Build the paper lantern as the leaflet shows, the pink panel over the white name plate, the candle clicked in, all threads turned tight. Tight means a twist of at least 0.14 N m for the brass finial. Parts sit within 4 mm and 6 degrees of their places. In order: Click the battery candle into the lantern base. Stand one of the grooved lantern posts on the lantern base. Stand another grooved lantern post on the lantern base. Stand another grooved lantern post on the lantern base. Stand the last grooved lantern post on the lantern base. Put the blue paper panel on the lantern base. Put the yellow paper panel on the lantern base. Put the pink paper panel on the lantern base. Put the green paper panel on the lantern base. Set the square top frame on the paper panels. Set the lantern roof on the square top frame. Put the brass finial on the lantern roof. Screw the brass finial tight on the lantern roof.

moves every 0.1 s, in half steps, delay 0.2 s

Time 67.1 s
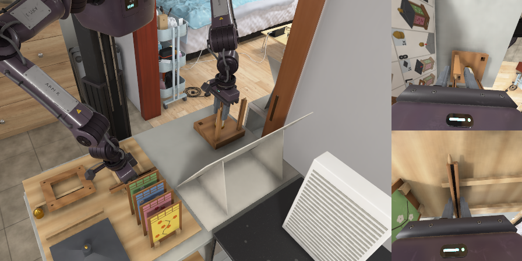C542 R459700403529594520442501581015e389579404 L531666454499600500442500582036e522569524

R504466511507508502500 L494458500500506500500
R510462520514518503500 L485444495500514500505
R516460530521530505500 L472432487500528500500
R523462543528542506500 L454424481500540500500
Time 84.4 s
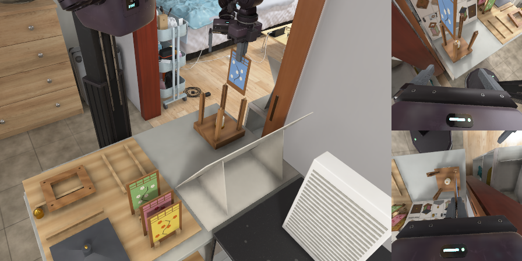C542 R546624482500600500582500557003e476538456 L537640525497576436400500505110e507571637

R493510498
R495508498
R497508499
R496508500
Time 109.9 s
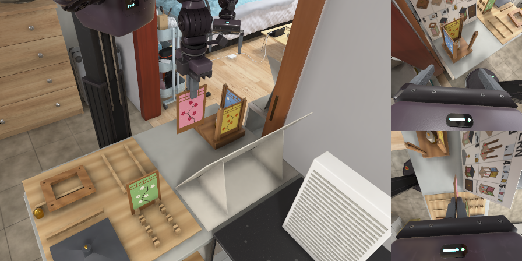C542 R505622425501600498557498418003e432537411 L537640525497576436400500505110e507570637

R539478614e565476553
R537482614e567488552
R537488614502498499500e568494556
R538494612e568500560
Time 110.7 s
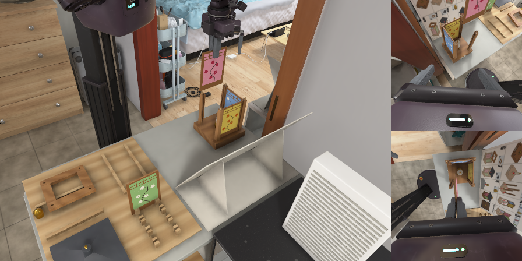C542 R523617476500600499557499418003e459528435 L537640525497576436400500505110e507570637

R506524528e525516521
R501522508
R498516501
R496508500
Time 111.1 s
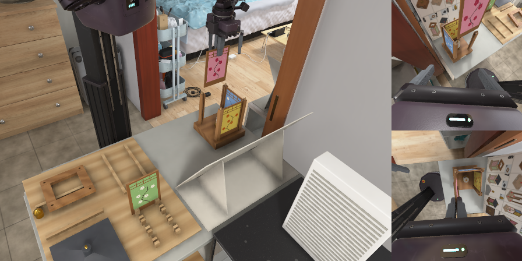C542 R526622486500600500557500418003e466530444 L537640525497576436400500505110e507570636

hold
hold
hold
hold
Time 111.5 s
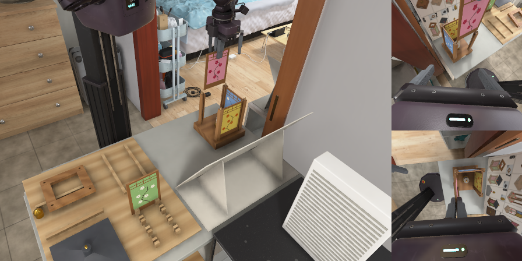C542 R526624486500600500557500418003e467531444 L537640525497576436400500505110e507570637

hold
R497500497
R496500495
hold
R495498498
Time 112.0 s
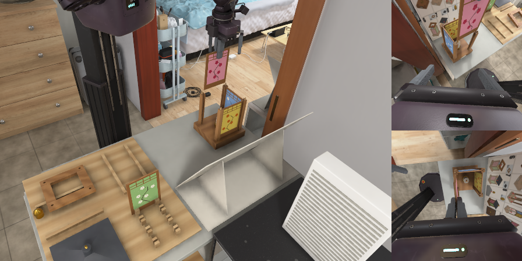C542 R527624485500600500557500418003e467531444 L537640525497576436400500505110e507570637

hold
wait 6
R497500499
R497504499
R496508501
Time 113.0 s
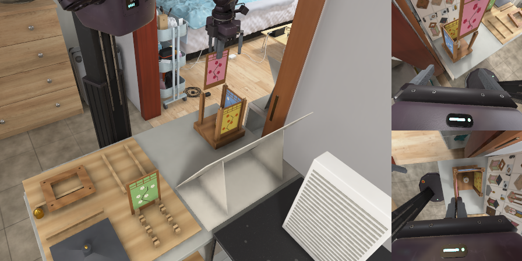C542 R526624485500600500557500418003e467531444 L537640525497576436400500505110e507570637

R496508501
R498508501
R498510501
R496510500
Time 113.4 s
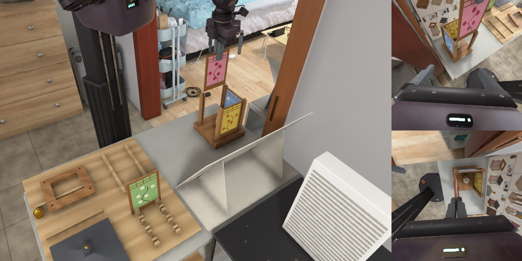C542 R527626485500600500557500418003e468532444 L537640525497576436400500505110e507570637

R496510500
R496510500
R497510499
R497508499
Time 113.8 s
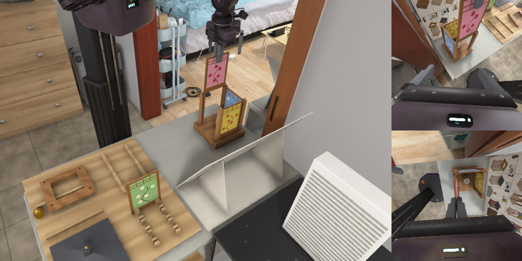C542 R527628486500600500557500418003e469533443 L537640525497576436400500505110e507570637

R496508500
R496508500
hold
hold
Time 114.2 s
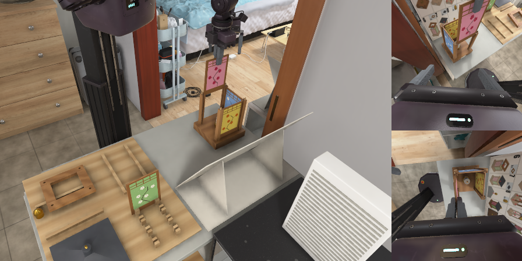C542 R527631486500600500557500418003e469535443 L537640525497576436400500505110e507570637

R497508499
R497520499
R496536500
R495550498e515524505
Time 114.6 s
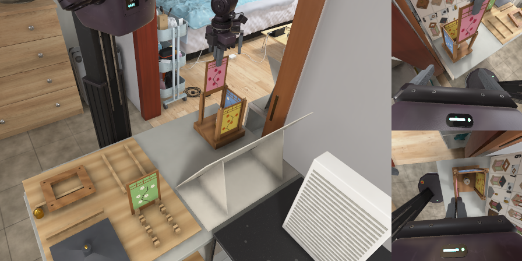C542 R527633486500600500557500418003e470535443 L537640525497576436400500505110e507570637

R497560497
R497564499
R496566501
R496564500
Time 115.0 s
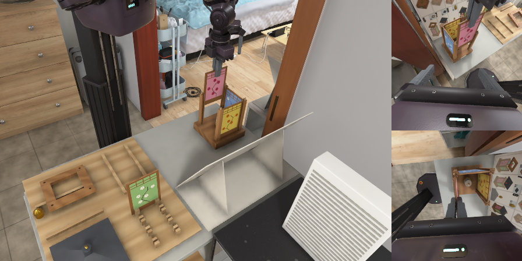C542 R527645485500600500557500418003e473541444 L537640525497576436400500505110e507570637

R497558499
R497552499e514532510
R496542500e513526512
R496532500e510522509
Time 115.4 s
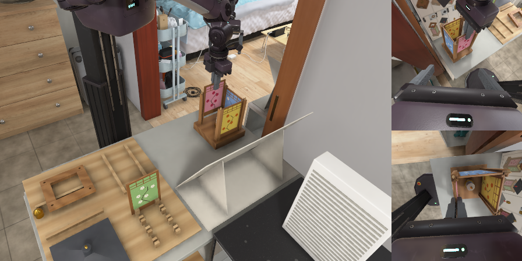C542 R527657485500600500557500418003e476550444 L537640525497576436400500505110e507570637

R497520499e507516506
R497512499
hold
R496500500
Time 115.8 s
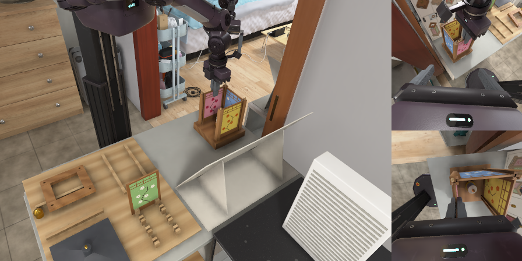C542 R527665485500600500557500418003e478554445 L537640525497576436400500505110e507570637

hold
hold
R497500499500500500519
hold
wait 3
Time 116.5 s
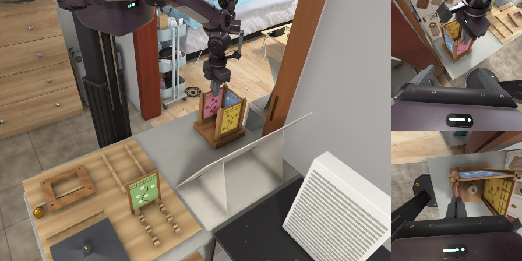C542 R527666485500600500557500418003e478554445 L537640525497576436400500505110e507570637

hold
R496498500
hold
hold
